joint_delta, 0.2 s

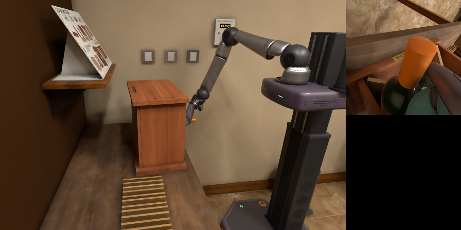R joints 59 78 13 85 75 42 99, 532 -285 121, 92 -15 -35, -7 84 -54, 74, tips 15 0 125, 21 89 126, 4 89 125, -12 81 122, -27 75 109. Torso joints 844. Base. Camera 757 889 631, -17 -92 -37, -99 17 2

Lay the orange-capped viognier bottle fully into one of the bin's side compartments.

R500500500500500500501480t502538496i500482499m500489499r500503500l500512500 B500500500
